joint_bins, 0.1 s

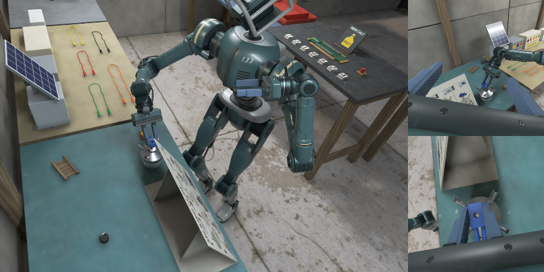R joints 55 28 -52 93 -108 78 -23, 521 -41 141, 16 53 -83, 96 -29 0, 23. L joints 42 43 21 140 -86 87 -5, 351 198 466, 64 -74 -21, -76 -56 -33, 110. Torso joints 401. Base. Camera 1022 602 983, -57 -44 -70, -69 71 12

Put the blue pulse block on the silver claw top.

127 128 128 128 128 127 127 34 128 128 128 128 128 128 128 255 128 128 128 128
